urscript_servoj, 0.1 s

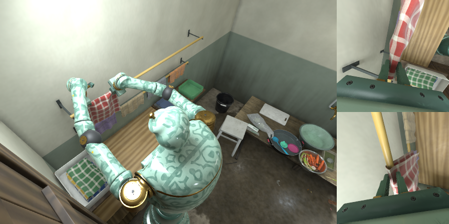R joints 81 16 -58 79 78 -111 -6, 627 -100 1465, 64 1 -77, -77 0 -64, 19. L joints 92 0 -52 36 94 -124 -18, 633 104 1467, 26 0 -97, -97 -1 -26, 19. Torso joints 659. Base. Camera -186 322 2275, 41 -50 -76, -75 -66 4
servoj([1.4092, 0.2811, -1.0176, 1.3738, 1.3662, -1.9351, -0.0997]) # right
rq_move(210) # right
servoj([1.6044, 0.0034, -0.8995, 0.6356, 1.6447, -2.1657, -0.3177]) # left
rq_move(210) # left
set_torso([0.659])
set_base([0.000, 0.000, 0.0000])

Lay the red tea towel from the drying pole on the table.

servoj([1.4097, 0.2818, -1.0171, 1.3749, 1.3674, -1.9362, -0.0990]) # right
rq_move(217) # right
servoj([1.6135, -0.0068, -0.8992, 0.6122, 1.6389, -2.1578, -0.3307]) # left
rq_move(217) # left
set_base([0.000, 0.000, 0.0003])
